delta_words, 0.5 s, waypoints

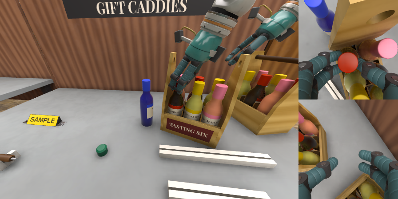R 310 50 395, -48 82 31, 52 -2 85, 34, tips 0 -26 145, 12 25 146, -12 25 146. L 96 114 293, -26 93 26, 70 0 71, 17, tips 0 18 144, 12 -18 146, -12 -13 146. Base. Head 2 29. Camera 286, 0 48 88, 100 0 0

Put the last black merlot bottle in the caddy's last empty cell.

R right 0 close 1t500500500i500500500m500500500 L down 1 cw 1 open 5t500503500i500497500m500497500 B500500500 E500500
